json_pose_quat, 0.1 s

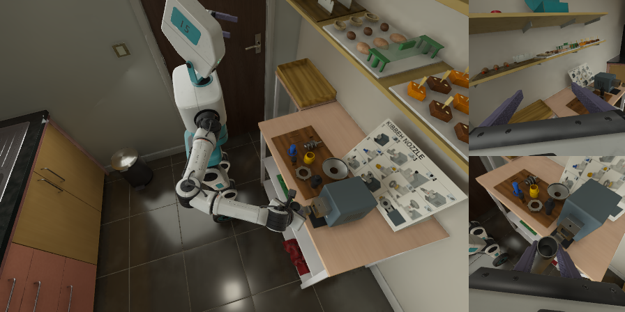R 313 -601 178, 46 35 -82, 60 -80 -1, 48. L 280 268 523, 87 -47 -17, -48 -87 -6, 128. Base. Camera 81 -898 1075, 5 57 -82, 97 -22 -10
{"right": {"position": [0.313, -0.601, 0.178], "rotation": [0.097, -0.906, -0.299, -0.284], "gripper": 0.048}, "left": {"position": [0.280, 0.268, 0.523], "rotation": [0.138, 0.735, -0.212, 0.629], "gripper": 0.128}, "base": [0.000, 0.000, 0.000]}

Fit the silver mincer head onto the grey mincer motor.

{"right": {"position": [0.319, -0.602, 0.178], "rotation": [0.096, -0.904, -0.300, -0.290], "gripper": 0.038}, "left": {"position": [0.279, 0.268, 0.523]}}
